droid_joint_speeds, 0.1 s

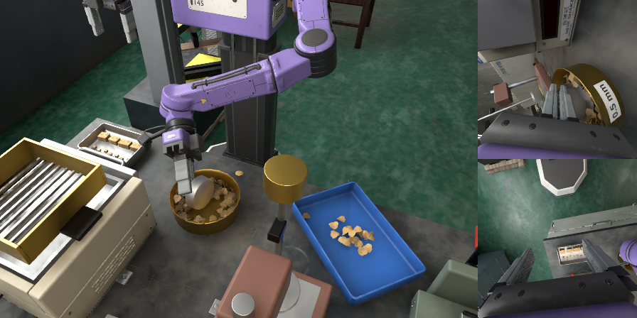R joints 141 39 59 111 97 99 -151, 428 -132 247, 0 0 -100, 0 100 0, 94. L joints 78 29 83 85 -16 103 -41, 681 203 67, 75 49 -45, -55 8 -83, 7. Torso joints 738. Camera 1101 538 668, -64 -32 -70, -42 91 -3

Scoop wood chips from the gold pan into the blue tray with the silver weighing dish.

[0.00, -0.02, 0.01, 0.00, 0.01, 0.00, 0.02, 0.00, 0.03, -0.05, 0.04, -0.07, 0.18, 0.01, -0.12, 0.96, -0.001]
